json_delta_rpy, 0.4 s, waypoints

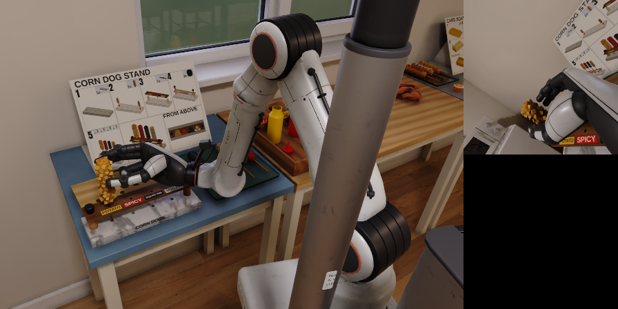R 455 449 182, -34 94 0, 94 34 5, 56, tips 20 27 177, 30 105 178, 6 105 178, -14 57 93, -31 56 85. Base. Camera -327 346 749, 80 -21 -56, -23 -97 4

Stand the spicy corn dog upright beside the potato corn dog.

{"arm": {"position": {"x": 1.7, "y": -5.0, "z": 1.1}, "grip": 0.37, "thumb": {"thumb_x": 0.3, "thumb_y": 5.3, "thumb_z": 0.0}, "index": {"index_x": 2.0, "index_y": -2.3, "index_z": 0.0}, "middle": {"middle_x": 1.7, "middle_y": -3.1, "middle_z": 0.1}, "ring": {"ring_x": -0.1, "ring_y": 0.3, "ring_z": -0.3}, "little": {"little_x": 0.8, "little_y": 0.2, "little_z": -0.4}}, "base": {"forward": 0.0, "left": -0.6, "turn_left": 0.0}}
